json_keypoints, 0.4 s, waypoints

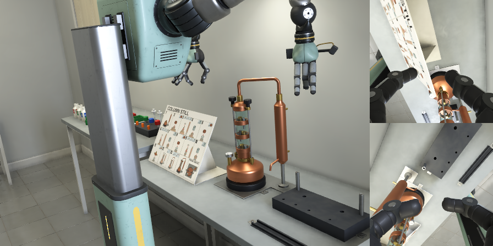R 459 -287 420, 2 -1 -100, -80 -60 -1, 24, tips 0 -22 129, 23 102 129, 0 20 130, -23 100 131. L 446 324 402, 0 -1 -100, 94 -33 1, 35, tips 0 27 144, 23 -102 129, 0 -26 146, -23 -98 133. Base. Camera -519 -1119 674, 50 83 -26, 83 -54 -11
{"right": {"points": [456.4, -285.9, 539.8, 476.6, -273.5, 420.2, 441.6, -300.0, 419.5], "thumb": [0.0, -21.6, 128.6], "index": [23.0, 102.1, 129.0], "middle": [0.0, 19.9, 130.2], "ring": [-23.0, 100.2, 131.4]}, "left": {"points": [445.2, 325.3, 522.0, 471.4, 315.3, 402.2, 419.7, 333.6, 401.9], "thumb": [0.0, 26.9, 144.3], "index": [23.0, -102.3, 129.4], "middle": [0.0, -25.7, 146.5], "ring": [-23.0, -97.7, 133.4]}, "base": [0.0, 0.0, 0.000]}

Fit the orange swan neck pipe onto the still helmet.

{"right": {"points": [440.7, -331.4, 518.0, 457.9, -317.6, 398.0, 422.6, -344.6, 398.1], "thumb": [0.0, -21.4, 128.7], "index": [23.0, 102.1, 129.2], "middle": [0.0, 20.1, 130.2], "ring": [-23.0, 102.8, 128.9]}, "left": {"points": [445.0, 324.9, 522.2, 471.4, 314.8, 402.4, 419.4, 333.3, 402.1], "thumb": [0.0, 27.2, 144.2], "index": [23.0, -102.7, 129.1], "middle": [0.0, -25.4, 146.4], "ring": [-23.0, -102.4, 128.7]}, "base": [0.2, -0.1, 0.000]}
